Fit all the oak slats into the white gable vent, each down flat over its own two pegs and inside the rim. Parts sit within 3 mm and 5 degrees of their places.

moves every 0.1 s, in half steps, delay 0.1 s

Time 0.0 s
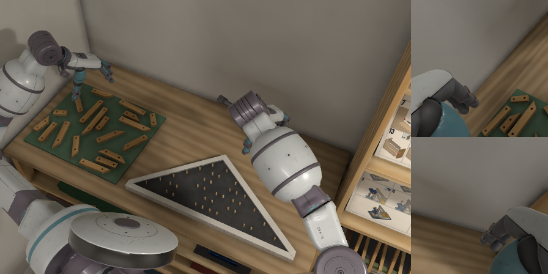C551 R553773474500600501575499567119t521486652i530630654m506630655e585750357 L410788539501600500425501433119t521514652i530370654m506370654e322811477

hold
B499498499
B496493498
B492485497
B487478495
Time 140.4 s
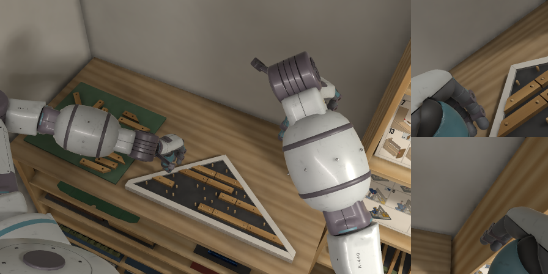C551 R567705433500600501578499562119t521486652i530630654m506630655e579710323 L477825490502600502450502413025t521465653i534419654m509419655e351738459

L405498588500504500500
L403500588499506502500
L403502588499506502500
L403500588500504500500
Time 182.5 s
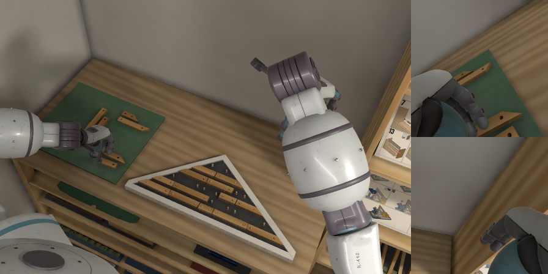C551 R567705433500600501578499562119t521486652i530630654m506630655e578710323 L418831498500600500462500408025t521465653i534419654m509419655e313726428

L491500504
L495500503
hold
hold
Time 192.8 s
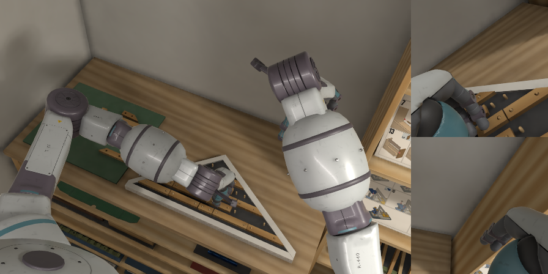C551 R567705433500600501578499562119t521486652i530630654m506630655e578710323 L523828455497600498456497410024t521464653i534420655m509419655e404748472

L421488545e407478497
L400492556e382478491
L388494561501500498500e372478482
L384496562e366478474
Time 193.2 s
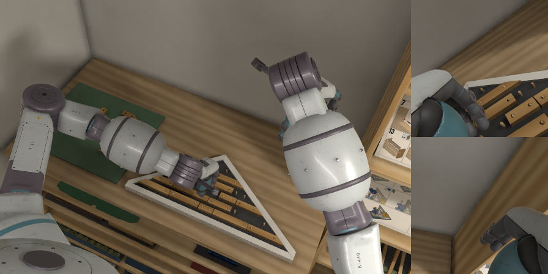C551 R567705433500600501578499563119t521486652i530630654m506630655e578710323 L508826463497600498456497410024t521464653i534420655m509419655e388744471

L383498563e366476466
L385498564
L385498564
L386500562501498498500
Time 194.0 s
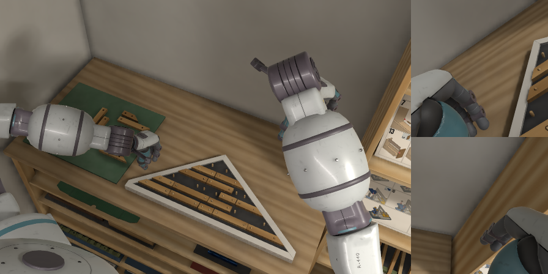C551 R567705433500600501578499562119t521486652i530630654m506630655e578710323 L458826490499600499456499410024t521464653i534420655m509419655e338735451

L388518563502500499500e430482444
L398516555e447486452
L412512549e459486462
L432508537e471490471
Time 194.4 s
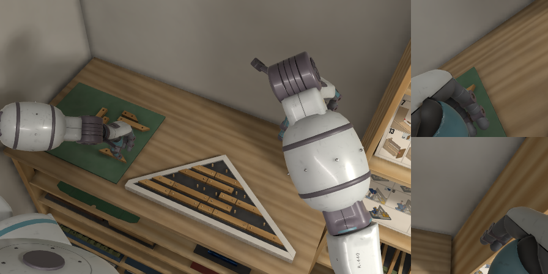C551 R567705433500600501578499562119t521486652i530630654m506630655e578710323 L433830504500600500456500410024t521464653i534420655m509419655e321730438

L451504528
L471502517
L482498512
L490500506
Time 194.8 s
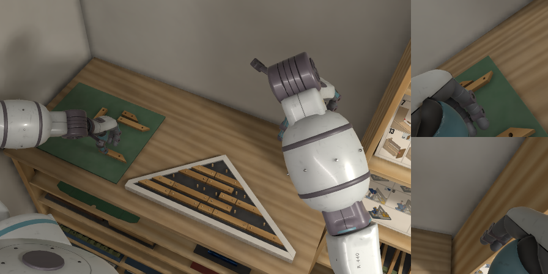C551 R567705433500600501578499562119t521486652i530630654m506630655e578710323 L423830509500600500456500410024t521464653i534420655m509419655e318729435

L493502502
hold
hold
hold
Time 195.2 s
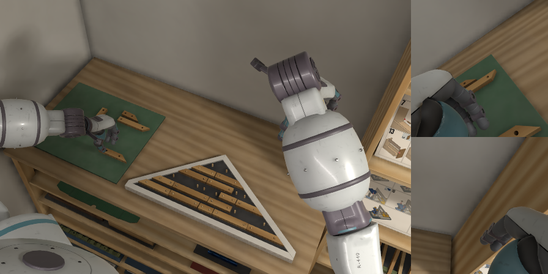C551 R567705433500600501578499562119t521486652i530630654m506630655e578710323 L422831510500600500456500410024t521464653i534420655m509419655e318728434

L507502498
L512506495
L519506491
L524506490
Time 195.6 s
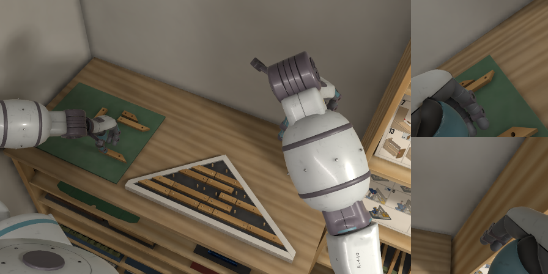C551 R567705433500600501578499562119t521486652i530630654m506630655e578710323 L424832509500600500456500410024t521464653i534420655m509419655e319729436

L521510491
L516518494500498500500
L509526496
L502530499
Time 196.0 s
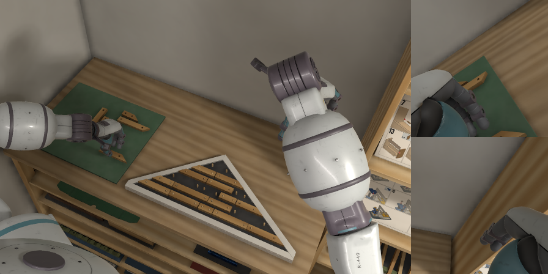C551 R567705433500600501578499562119t521486652i530630654m506630655e578710323 L428834507500600500457500410024t521464653i534420655m509419655e321730438

L498528501
L500520500
L500512500
L500508500
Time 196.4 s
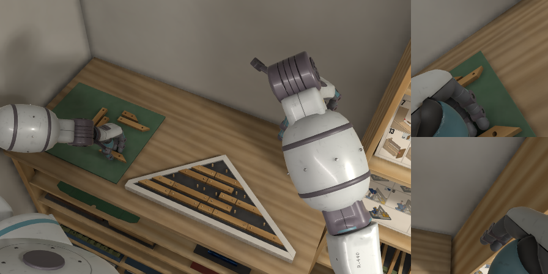C551 R567705433500600501578499562119t521486652i530630654m506630655e578710323 L428840507500600500457500410024t521464653i534420655m509419655e324731440

hold
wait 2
Li500499500
Lt500499501i500501500m500502500
Lt500496500i500504500m500505500
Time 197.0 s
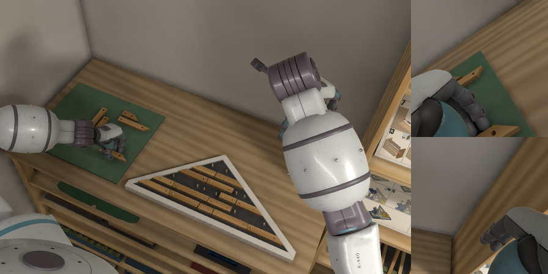C551 R567705433500600501578499562119t521486652i530630654m506630655e578711323 L428840508500600500457500410024t521464653i534420654m509420655e324731440

L500502500m500505500
L500502500t500495500i500505500m500506500
Lt500498500i500501500m500501500
Lt501496499m500501499
hold
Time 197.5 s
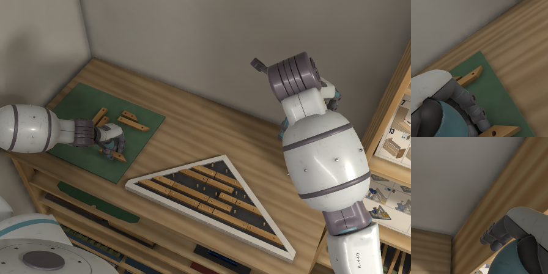C551 R567705433500600501578499562119t521486652i530630654m506630655e578711323 L428840507500600500457500410019t521463654i534423655m509424655e324731440

L500496500
L500490500
L500478500
L502468499
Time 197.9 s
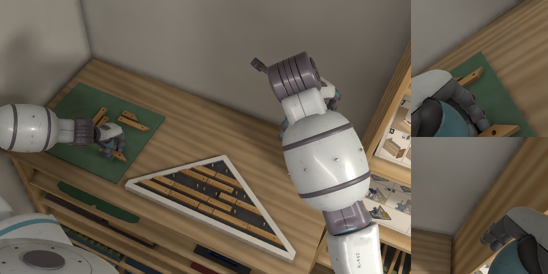C551 R567705433500600501578499562119t521486652i530630654m506630655e578710323 L428837508500600500457500410019t522462653i534422655m509423655e323730439

L515460498
L534456497
L560462492
L586474488
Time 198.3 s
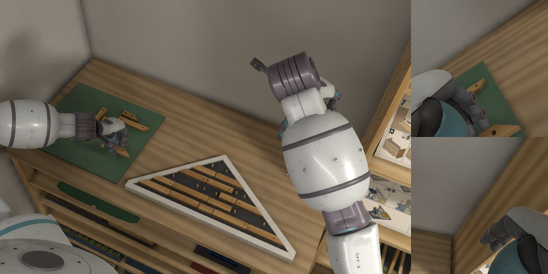C551 R567705433500600501578499562119t521486652i530630654m506630655e578710323 L434829506500600500457500410019t522462653i534422655m509423655e324730440

L609484486
L622488486
L625492482
L625496482
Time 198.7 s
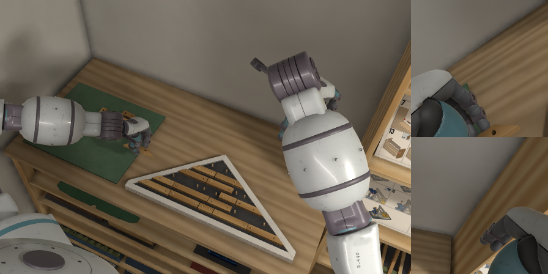C551 R567705433500600501578499562119t521486652i530630654m506630655e578710323 L459826503500600500457500410019t522462653i534422655m509423655e340735453

L625498482e603518557
L626498480e608514552
L625498482e610514547
L626504480e613518541
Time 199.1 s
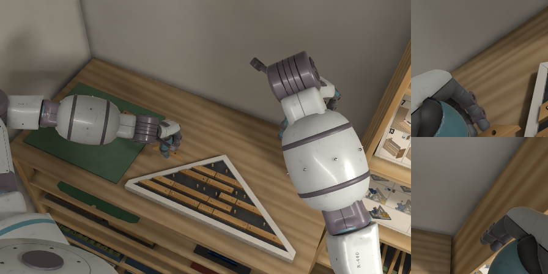C551 R567705433500600501578499562119t521486652i530630654m506630655e578710323 L486825500500600499457499410019t522462653i534422655m509423655e363739464

L625506482e619520535
L625504484502502499500e615518527
L612506483e607516519
L596508483e594514513
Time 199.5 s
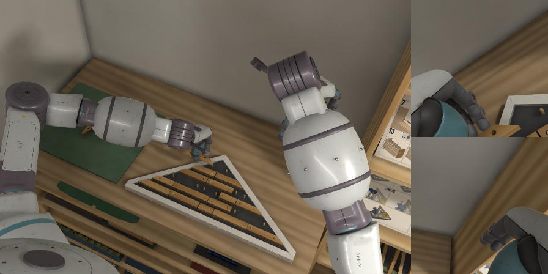C551 R567705433500600501578499562119t521486652i530630654m506630655e578711323 L512827496500600500456499410019t522462653i534422655m509423655e387743471

L575502490
L556502492
L537502494
L522500496t499497499i499502499
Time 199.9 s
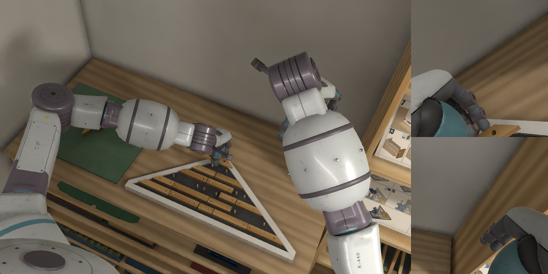C551 R567705433500600501578499562119t521486652i530630654m506630655e578711323 L525827494500600500456500410019t522462653i534422655m509423655e398745472

L511500499
hold
hold
hold
hold
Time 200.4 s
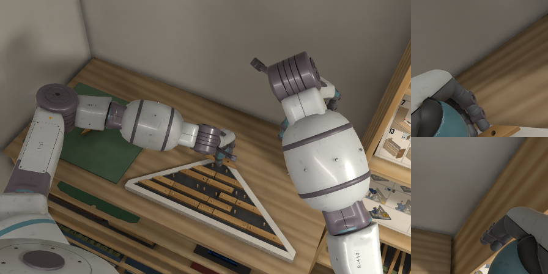C551 R567705433500600501578499562119t521486652i530630654m506630655e578710323 L527827494500600500456500410019t521463653i533423654m509423655e401745472

L501504498495500503500
L502506494488500507500
L502510494485502508500
L502514494486502506500
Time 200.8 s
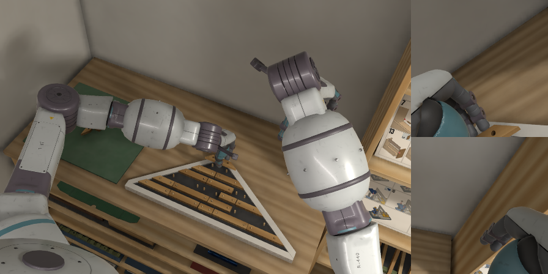C551 R567705433500600501578499562119t521486652i530630654m506630655e578710323 L527828493496600493456492411019t521463653i533423654m509423655e403745472

L499520496
L501520498498500501500
L500516500
L500512500
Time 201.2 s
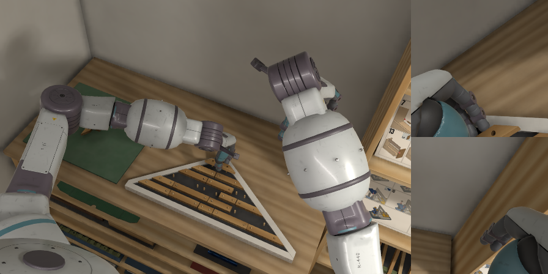C551 R567705433500600501578499562119t521486652i530630654m506630655e578711323 L527832492494599489456488411019t521463653i533423654m509423655e404746472

L500512500
L500512500e504498499
L500508500
L500504500
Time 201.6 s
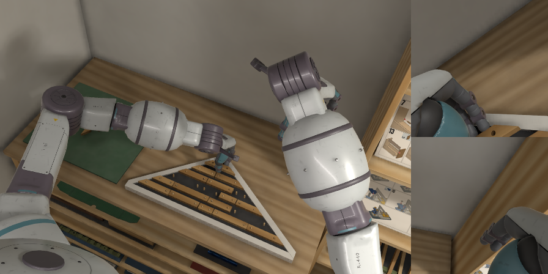C551 R567705433500600501578499563119t521486652i530630654m506630655e578710323 L527834492495599490456488411019t521463653i533423654m509423655e405747472

hold
hold
hold
L500502500t500498500i500501500m500501500
Lt501500500i500501500m500501500
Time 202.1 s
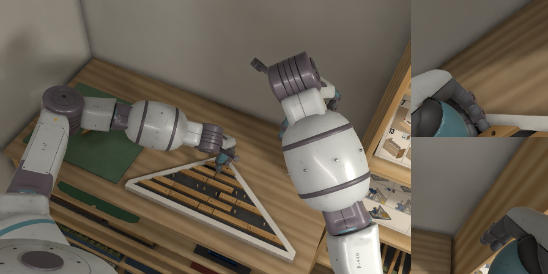C551 R567705433500600501578499562119t521486652i530630654m506630655e578710323 L527834492495599489456488411019t521463653i533423654m509423655e405747472

L498500499t500501500i500499500m500499500
L498498499
L500490500t500501500i500498500m500498500
L500482500t500501500i500498500
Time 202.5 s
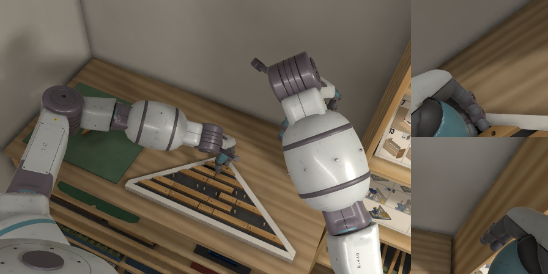C551 R567705433500600501578499562119t521486652i530630654m506630655e578710323 L527834492494599490456488411021t521464653i533422654m509422655e405747472

L500476500m500497500
L498474501
L487474509t501500500i500499500
L472478517
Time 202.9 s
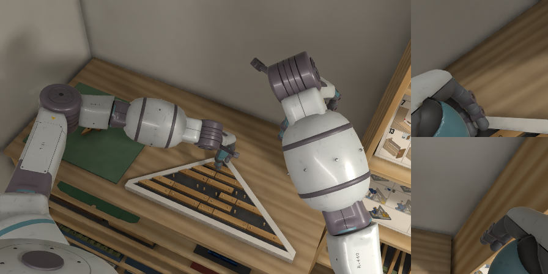C551 R567705433500600501578499562119t521486652i530630654m506630655e578710323 L526828493495599490456489411024t521464653i533420654m509419655e403745472

L448486531502500501500
L424490542502500499500e428484497
L405494553502500499500e409482492
L394494560503500497500e402486488
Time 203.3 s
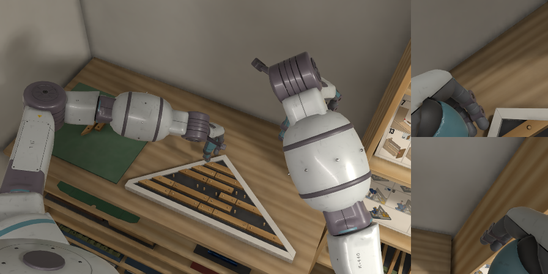C551 R567705433500600501578499562119t521486652i530630654m506630655e578710323 L511826501495600492456490411025t521464653i533419654m509419655e389742471

L389494563e399488483
L390500561502500499500e404490478
L394496562505500497500e410490473
L391498564e414486472
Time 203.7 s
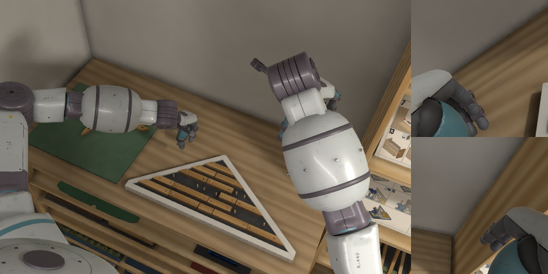C551 R567705433500600501578499563119t521486652i530630654m506630655e578710323 L488825515497600495455494411025t521464653i533419654m509419655e368739466

L388508561502498499500e422486473
L390512561502498499500
L393510566505500497500
L392520562505500497500
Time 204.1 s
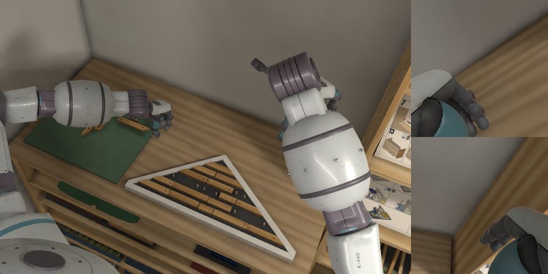C551 R567705433500600501578499562119t521486652i530630654m506630655e579711323 L467826526498600497456496410025t521464653i533419654m509419655e356737462

L402522554
L416514548502498499500
L436508536
L453504527502500499500
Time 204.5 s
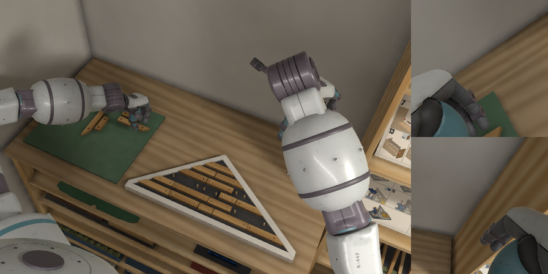C551 R567705433500600501578499562119t521486652i530630654m506630655e578711323 L446830538500600499456499410025t521464653i533419654m509419655e343736455

L472502517
L483502510502500501500
L490500506
L493500502
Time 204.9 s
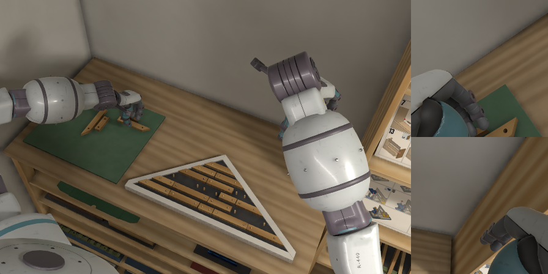C551 R567705433500600501578499562119t521486652i530630654m506630655e578711323 L442831541500600500456500410025t521464653i533419654m509419655e342736454

hold
hold
hold
L500504506
L499508510
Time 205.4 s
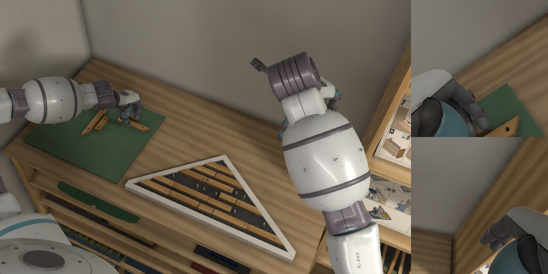C551 R567705433500600501578499562119t521486652i530630654m506630655e578710323 L441831541500600500456500410025t521464653i533419654m509419655e342736454

L497514512
L497518510
L498522506
L499522502
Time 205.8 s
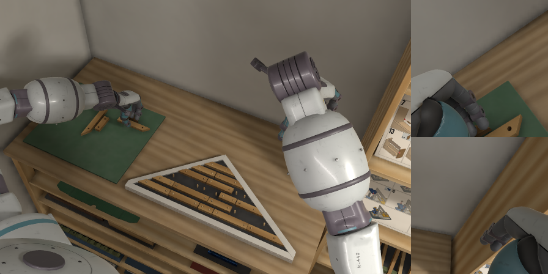C551 R567705433500600501578499562119t521486652i530630654m506630655e578711323 L440835543500600500456500410025t521464653i533419654m509419655e343737455

L500518500
L500512500
L499506496
L496502491
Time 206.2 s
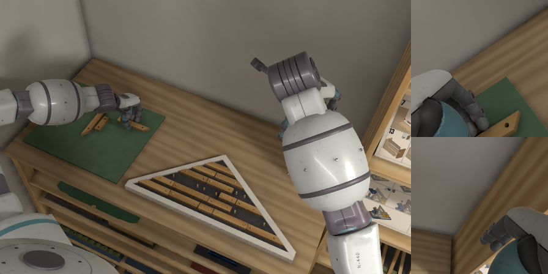C551 R567705433500600501578499562119t521486652i530630654m506630655e578710323 L440837543500600500456500410024t521464653i533420654m509419655e344737455

L495500488
L493500488m500500499
L492500485
L494500486
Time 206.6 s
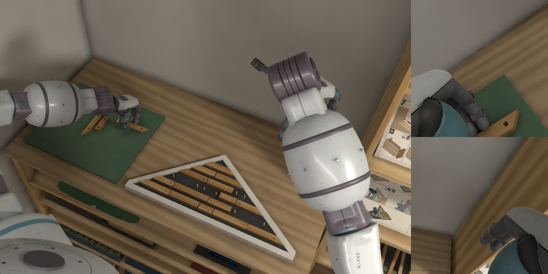C551 R567705433500600501578499562119t521486652i530630654m506630655e578711323 L439837540500600500456500410024t521464653i533419654m509419654e342737454

L496500493
hold
L503496505
L504490507
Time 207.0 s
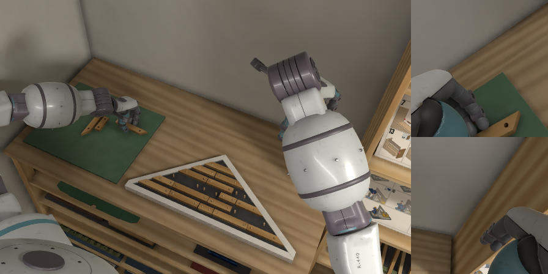C551 R567705433500600501578499562119t521486652i530630654m506630655e578710323 L438837539500600500456500410024t521464653i533419654m509419654e341736454

L506484510
L504480509
L503482505
L501488502
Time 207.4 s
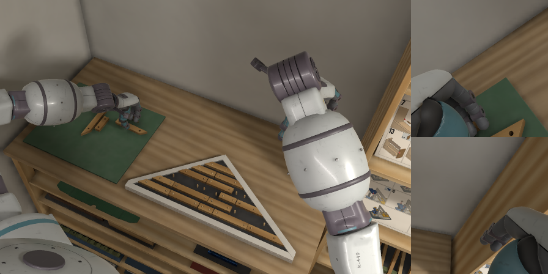C551 R567705433500600501578499562119t521486652i530630654m506630655e578710323 L439834541500600500456500410024t521464653i533419654m509419654e341736454

L499494502
L499496502
L500498500
hold
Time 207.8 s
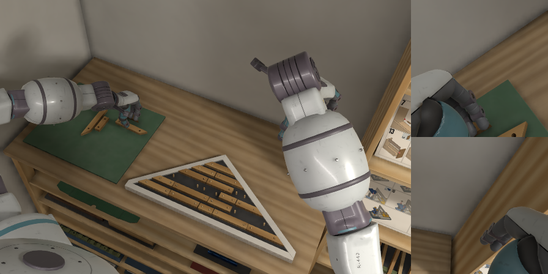C551 R567705433500600501578499562119t521486652i530630654m506630655e578711323 L439832541500600500456500410024t521464653i533419654m509419654e341736454

hold
hold
L498510499500506500500
L498522499500510500500
L498528499498508499500
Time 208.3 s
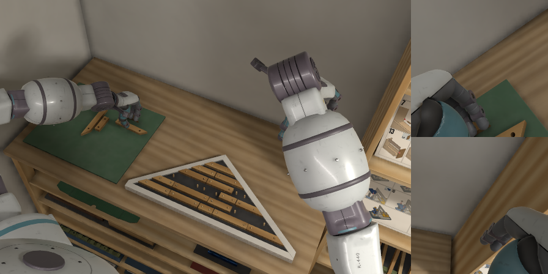C551 R567705433500600501578499562119t521486652i530630654m506630655e578710323 L439834541500600500454500411024t521464653i533419654m509419654e341736454

L500528500
L498522499
L498516499
L500510500
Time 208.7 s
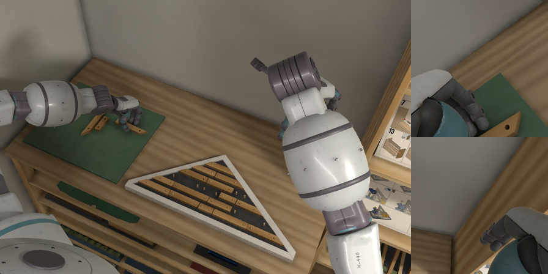C551 R567705433500600501578499562119t521486652i530630654m506630655e578711323 L439839541500600499452499412024t521464653i533419654m509419654e343737454

L500510500m500499501
hold
hold
L500504500t500499500i500501500m500500501
L500502500t500495500i500504500m500504501
